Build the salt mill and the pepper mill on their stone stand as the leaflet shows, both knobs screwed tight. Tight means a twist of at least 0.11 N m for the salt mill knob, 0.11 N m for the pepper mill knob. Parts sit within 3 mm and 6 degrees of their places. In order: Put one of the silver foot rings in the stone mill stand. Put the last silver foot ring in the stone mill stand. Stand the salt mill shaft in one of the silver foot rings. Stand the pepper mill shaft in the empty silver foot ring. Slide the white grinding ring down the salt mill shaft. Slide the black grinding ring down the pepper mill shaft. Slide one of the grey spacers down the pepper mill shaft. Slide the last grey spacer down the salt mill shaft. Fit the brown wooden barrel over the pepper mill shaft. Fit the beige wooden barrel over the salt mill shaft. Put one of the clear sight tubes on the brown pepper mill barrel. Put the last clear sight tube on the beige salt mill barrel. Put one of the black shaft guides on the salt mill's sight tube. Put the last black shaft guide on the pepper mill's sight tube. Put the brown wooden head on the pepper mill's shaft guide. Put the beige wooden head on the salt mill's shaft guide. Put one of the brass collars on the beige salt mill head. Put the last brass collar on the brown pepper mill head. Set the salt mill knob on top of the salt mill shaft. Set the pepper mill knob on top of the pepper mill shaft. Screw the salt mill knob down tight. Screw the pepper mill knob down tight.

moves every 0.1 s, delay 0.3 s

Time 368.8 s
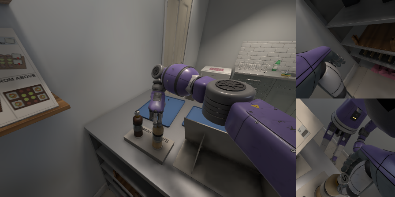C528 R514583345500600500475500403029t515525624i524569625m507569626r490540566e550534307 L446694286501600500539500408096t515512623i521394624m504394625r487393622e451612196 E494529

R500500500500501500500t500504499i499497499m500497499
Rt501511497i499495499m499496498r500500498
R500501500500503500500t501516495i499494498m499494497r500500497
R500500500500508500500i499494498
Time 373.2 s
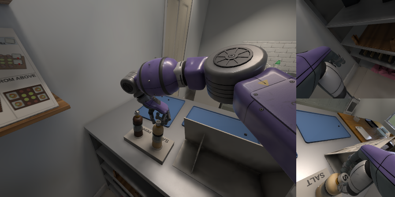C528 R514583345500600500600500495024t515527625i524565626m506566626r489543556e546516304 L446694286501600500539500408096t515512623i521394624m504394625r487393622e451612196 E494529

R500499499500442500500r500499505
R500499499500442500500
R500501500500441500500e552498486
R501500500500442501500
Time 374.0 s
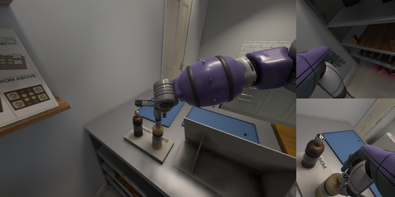C528 R514583345501600500488501599031t515523625i524570626m506570626r490540566e583509294 L446694287501600500539500408096t515512623i521394624m504394625r487393622e451612197 E494529

R500500502500464501500
R500500502499465501500
R501500502499465501500
R501500502500463501500
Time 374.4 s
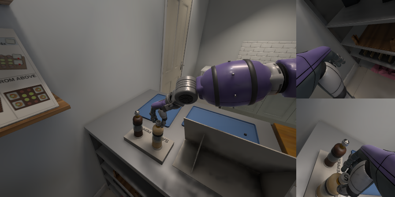C528 R514583345501600501431500572031t515523625i524570626m506570626r490540566e593514291 L446694287501600500539500408096t515512623i521394624m504394625r487393622e451612197 E494529

R501501501500461500500
R500501500500456500500
R500500500500451500500
R500500501500448500500e460513522
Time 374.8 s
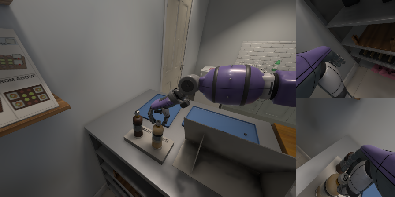C528 R514583345500600500404500526031t515523625i524570626m506570626r490540566e593525293 L446694287501600500539500408096t515512623i521394624m504394625r487393622e451612197 E494529

R499501501500445499500
R499501501500444499500
R499501500500444499500
R499500500500447499500e434499510
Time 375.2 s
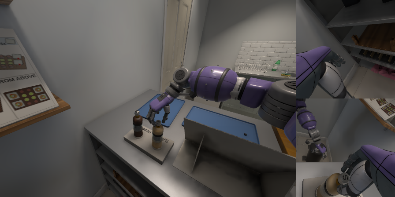C528 R514583345499600500412500453031t515523625i524570626m506570626r490540566e578533302 L446694287500600500539500408096t515512623i521394624m504394625r487393622e451612197 E494529

R500499500500461498500
R500498500501477498500
R501500500501489498500
hold
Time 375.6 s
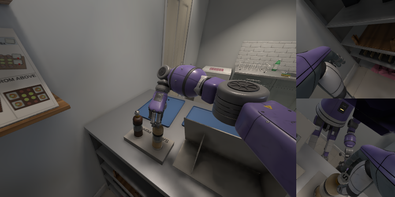C528 R514583345498600499466498406031t515523625i524570626m506570626r490540566e553534307 L446694286501600500539500408096t515512623i521394624m504394625r487393622e451612196 E494529

hold
hold
Rt500504500i500496500m500496500
Rt500506500i500494500m500494500
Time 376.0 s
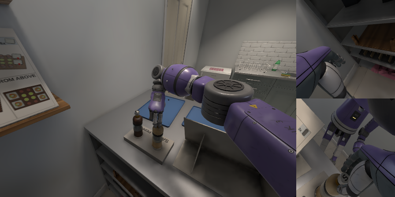C528 R514583345500600500475500403031t515523625i524570626m506570626r490540566e549534307 L446694286501600500539500408096t515512623i521394624m504394625r487393622e451612196 E494529

R500500500500501500500t500506500i500494500m500494500
Rt500506500i500494500m500494500
Rt500501500i500497500m500498500
R500500500500502500500t500506498i499497499m500497498
R500500500500507500500t501512496i499495498m500496497r500500497
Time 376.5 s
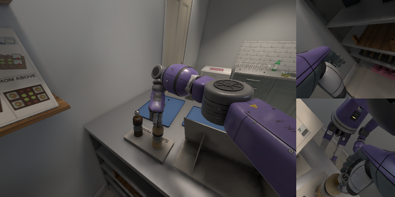C528 R514583345500600500474500403021t515528625i524565626m506564626r490540566e550534307 L446694286501600500539500408096t515512623i521394624m504394625r487393622e451612196 E494529

R500500500500514500500t501516495i499493497m500494497
R501500500500528500500t502514496r500500497
R501500500501542500500t502514496i498492498m499493498r500500497e552497494
R501499500500550500500t503514496
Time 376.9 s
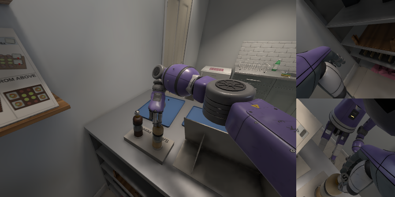C528 R514583345500600500468500405018t514530624i524563626m506563625r490540564e553534307 L446694286501600500539500408096t515512623i521394624m504394625r487393622e451612196 E494529

R501499500500552501500r500500497e560495483
R500500500500553501500
R500500499500553501500r500501497e549488478
R500500499501549501500
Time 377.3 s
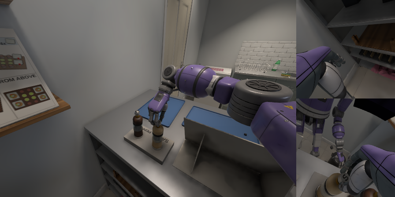C528 R514583346501600500419501441017t514530624i524563626m506562625r490540561e576533303 L446694287501600500539500408096t515512623i521394624m504394625r487393622e451612197 E494529

R500500500501548501500
R500500500501542501500r500501498e515473485
R500500500501539501500e505465488
R500500500500536501500
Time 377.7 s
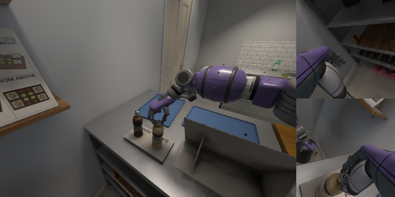C528 R514583345501600500401501513017t514530624i523563626m506562625r490541558e592526294 L446694286501600500539500408096t515512623i521394624m504394625r487393622e451612196 E494529

R500500499500534501500t503514496r500502499e494477496
R500500499500532500500e495491500
R500499500500524500500
R500499501500515500500
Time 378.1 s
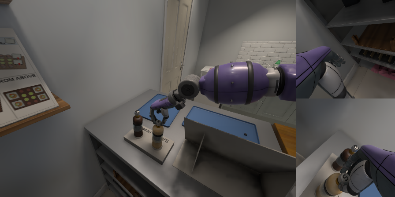C528 R514583345500600500420500560017t514530624i523563626m506562625r490542556e593515291 L446694286501600500539500408096t515512623i521394624m504394625r487393622e451612196 E494529

R500499501500507500500
hold
hold
hold
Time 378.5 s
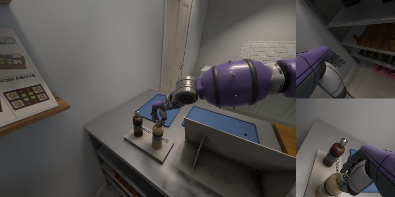C528 R514583345500600500447500585017t515530624i523563626m506562625r490544555e591513291 L446694286501600500539500408096t515512623i521394624m504394625r487393622e451612196 E494529

hold
Rt503522493i498488496m500491497r500499501
R500500500500502500500t504527490i498485495m500489495
R500500500500507500500t504527489i498485494
R500500499500511500500t504528489i498484494m500487494
R500500499500514500500r500501500
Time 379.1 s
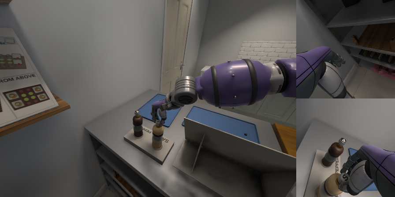C528 R514583345500600500448500585017t515531624i523563626m506562625r490543556e591513291 L446694286501600500539500408096t515512623i521394624m504394625r487393622e451612196 E494529

R500500500500515500500t503527489
R500500500500515500500
R499500500500514500500
R500500500500514499500
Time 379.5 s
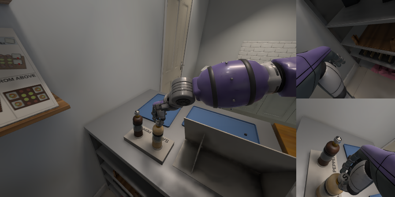C528 R514583345500600500466500594016t515531624i525562625m506562625r490543556e589512292 L446694286501600500539500408096t515512623i521394624m504394625r487393622e451612196 E494529

R500500499500514499500
R500500499500514500500e488495504
R500500500500514500500
R500499500500515500500
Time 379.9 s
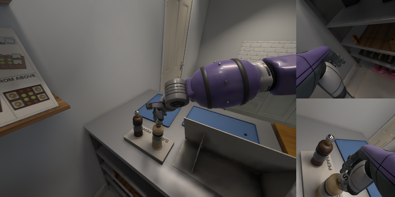C528 R514583345500600500484500599016t515531624i525562625m506562625r490544556e586511293 L446694286501600500539500408096t515512623i521394624m504394625r487393622e451612196 E494529

R500499500499515500500
R500499500500514500500
R500500500500514500500t506527489
R500500500500514500500e485496504
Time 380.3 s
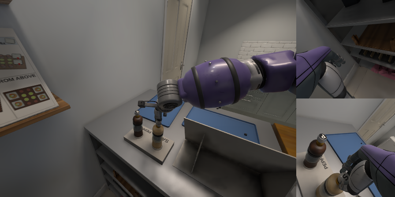C528 R514583345500600500506500600016t514531624i525562625m506562625r490544556e581510295 L446694286501600500539500408096t515512623i521394624m504394625r487393622e451612196 E494529

R500499500500514499500
R500499500500514499500
R500500500500514500500t508527489i496484494
R500500499500511500500
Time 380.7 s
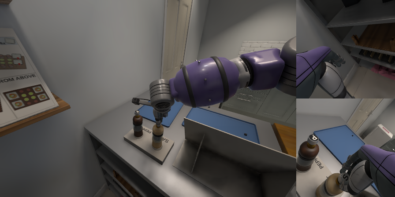C528 R514583345500600500527500596016t513531624i525562625m506562625r490544556e576509297 L446694286501600500539500408096t515512623i521394624m504394625r487393622e451612196 E494529

R500499499500507500500t510528489
R500500500500498500500
hold
hold
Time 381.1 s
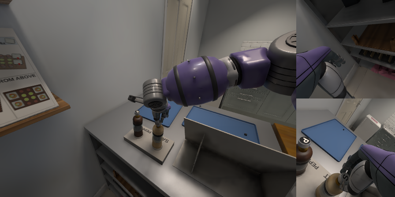C528 R514583345500600500544499590016t512531624i523562625m506562625r490544556e571509299 L446694286501600500539500408096t515512623i521394624m504394625r487393622e451612196 E494529

hold
Rt511528489
hold
R500500500500503500500
R500500500500505500500
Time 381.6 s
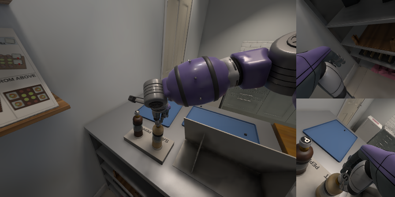C528 R514583345500600500540500592016t512531624i523562625m506562625r490544556e572509298 L446694286501600500539500408096t515512623i521394624m504394625r487393622e451612196 E494529

R500500500500506500500
R500500500500506500500
hold
hold
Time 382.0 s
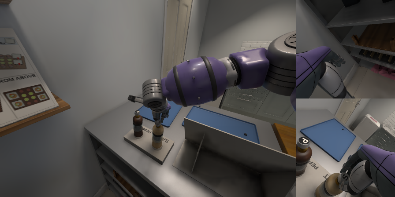C528 R514583345500600501545499589016t513531624i523562625m506562625r490544556e570509299 L446694286501600500539500408096t515512623i521394624m504394625r487393622e451612196 E494529

R500500500500495500500
R500500500500488500500
R500500500500486500500
R500500500500486500500e512497495
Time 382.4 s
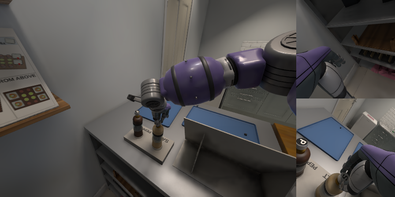C528 R514583345500600501545499589016t514531624i523562625m506561625r490544556e571509299 L446694286501600500539500408096t515512623i521394624m504394625r487393622e451612196 E494529

R500500500500485500500
R500500500500485500500
R500500500500486500500m499490496
R500500500500487500500
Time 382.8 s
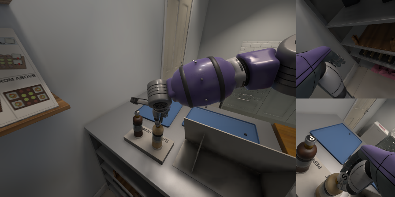C528 R514583345500600501524499597016t518530624i523563625m506560625r490544556e576509297 L446694286501600500539500408096t515512623i521394624m504394625r487393622e451612196 E494529

R500500500500492500500t501526490i498484494m500494497r500500499
Rt499521493i499486496m500497499
Rt498520493i499485495
hold
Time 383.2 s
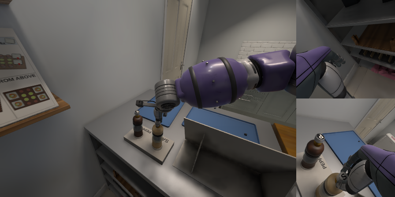C528 R515583345500600501507499600015t521531624i523564626m505558624r490544556e580510296 L446694286501600500539500408096t515512623i521394624m504394625r487393622e451612196 E494529

Rt499520493m500496498
hold
hold
hold
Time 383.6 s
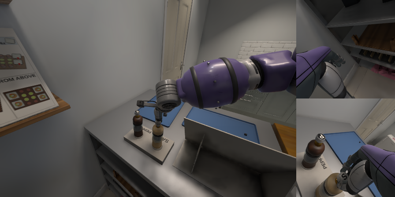C528 R515583345500600501507499600016t518531624i524564626m505559625r490543555e581510296 L446694286501600500539500408096t515512623i521394624m504394625r487393622e451612196 E494529

Rt501514496i498490497m500496498
R500500500500499500500t500504499i500497499m500499499
Rt500499500i500501500m500501500
Rt500499500i500502500m500501500
Rt500499500i500502500m500502500
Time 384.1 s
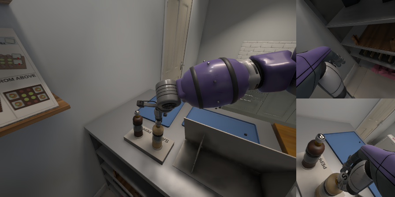C528 R515583345500600501506499600017t517530624i524564626m505560625r490543555e581510296 L446694286501600500539500408096t515512623i521394624m504394625r487393622e451612196 E494529

R500499500t500498500i500502500m500503500
R500495500t500494500i500505500m500508500r500499502
R500489500t499492500i500507500m500510501r500498506
R499480500i500505500r500498507
R499474501m501504500r500498507e502486493
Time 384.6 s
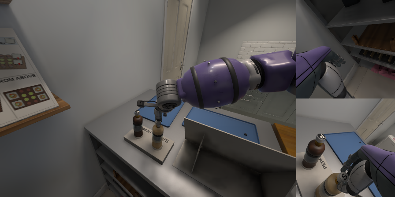C528 R515582345500600501506499600024t517527625i524568626m505565625r490543556e581510295 L446694286501600500539500408096t515512623i521394624m504394625r487393622e451612196 E494529

R495474504500497500500t499499500r500499505e499486494
R490478507499493500500
R484486511499489500500r500500502
R481493514500487500500
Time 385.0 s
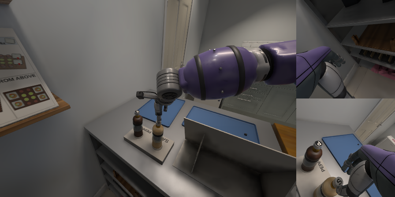C528 R514574345500600501505499600037t516521625i524573626m506572626r490541563e581506294 L446694286501600500539500408096t515512623i521394624m504394625r487393622e451612196 E494529

R479496515500485500500
R477497516500483501500
R477497516500482501500
R477497516500482500500
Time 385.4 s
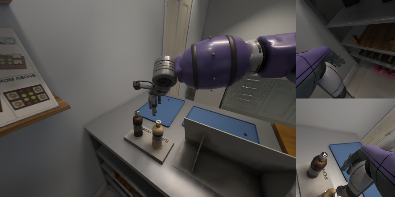C528 R507569350500600500488500599037t515521625i524573626m506573625r490540566e578505294 L446694286501600500539500408096t515512623i521394624m504394625r487393622e451612196 E494529

R478497515501484500500
R480498515501485501500e485506507
R483499513500487501500e487507506
R484501511500489500500
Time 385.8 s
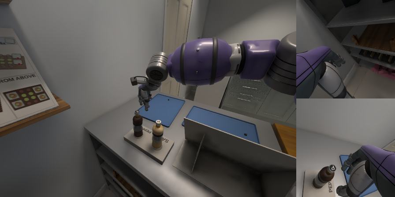C528 R497567357500600499463501593037t515521625i524573626m506573625r490540566e573509298 L446694286500600500539500408096t515512623i521394624m504394625r487393622e451612196 E494529

R487508509500492500500
R491513507500495500500
R496513503
R499509501501499501500
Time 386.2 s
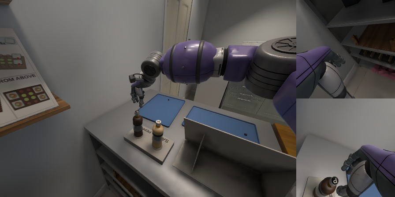C528 R489568363500600499446501584037t515521625i524573626m506573625r490540566e565513302 L446694286501600500539500408096t515512623i521394624m504394625r487393622e451612196 E494529

R500504500
R500502500500500500500
hold
hold
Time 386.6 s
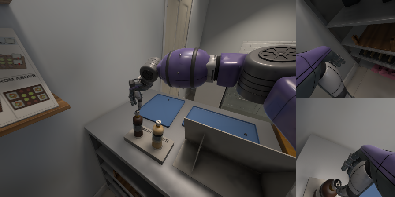C528 R488572364499600500443500582037t515521625i524573626m506573625r490540566e564516303 L446694286501600500539500408096t515512623i521394624m504394625r487393622e451612196 E494529

R501503500t500502500i500498500m500499500
R501508500
R501514500t500501500
R501518500500501500500
